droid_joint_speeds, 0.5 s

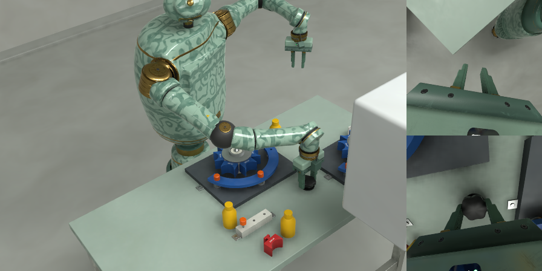R joints 74 15 -76 56 99 -102 -87, 586 -133 6, 0 -1 -100, 37 93 -1, 49. L joints 118 91 -113 127 124 -108 -6, 336 404 150, 0 -1 -100, -97 -24 0, 30. Torso joints 351. Base. Camera 1029 -1441 1244, -44 67 -59, 86 50 -8

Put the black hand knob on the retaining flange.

[0.13, 0.36, 0.00, 0.85, 0.36, -0.41, 0.13, 0.64, 0.00, 0.00, 0.00, 0.00, 0.00, 0.00, 0.00, 0.72, 0.000, 0.000, 0.000, 0.000]
